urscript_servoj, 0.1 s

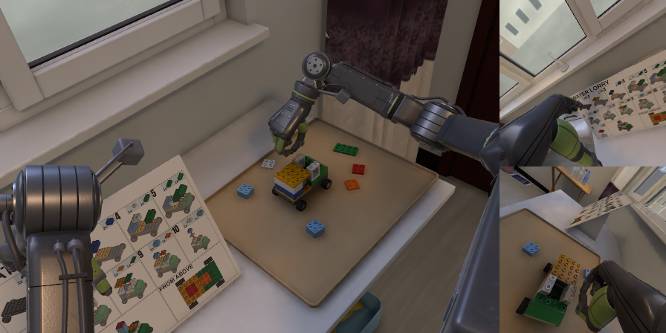R joints 48 43 -23 68 82 -92 -63, 538 -342 99, -1 0 -100, 36 93 0, 0, tips 17 39 106, 19 51 107, 7 44 68, -10 41 60, -22 40 55. L joints 95 48 -59 97 70 -98 42, 533 248 365, 0 0 -100, -100 0 0, 96, tips 15 12 123, 21 -106 124, 4 -106 125, -13 -107 122, -28 -104 102. Torso joints 371. Base. Camera 116 385 835, 45 -59 -67, -84 -53 -9
servoj([0.8429, 0.7521, -0.4000, 1.1793, 1.4300, -1.5983, -1.1031]) # right
rq_move(255) # right
set_thumb([0.017, 0.039, 0.106]) # right
set_index([0.019, 0.051, 0.107]) # right
set_middle([0.007, 0.044, 0.068]) # right
set_ring([-0.010, 0.041, 0.060]) # right
set_little([-0.022, 0.040, 0.055]) # right
servoj([1.6555, 0.8429, -1.0356, 1.6990, 1.2213, -1.7057, 0.7338]) # left
rq_move(0) # left
set_thumb([0.015, 0.012, 0.123]) # left
set_index([0.021, -0.106, 0.124]) # left
set_middle([0.004, -0.106, 0.125]) # left
set_ring([-0.013, -0.107, 0.122]) # left
set_little([-0.028, -0.104, 0.102]) # left
set_torso([0.371])
set_base([0.000, 0.000, 0.0000])

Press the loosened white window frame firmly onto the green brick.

servoj([0.7354, 0.8025, -0.3458, 1.3475, 1.3737, -1.4744, -0.8278]) # right
set_thumb([0.017, 0.041, 0.105]) # right
set_index([0.020, 0.049, 0.106]) # right
set_little([-0.021, 0.041, 0.055]) # right
set_base([0.000, 0.000, 0.0001])
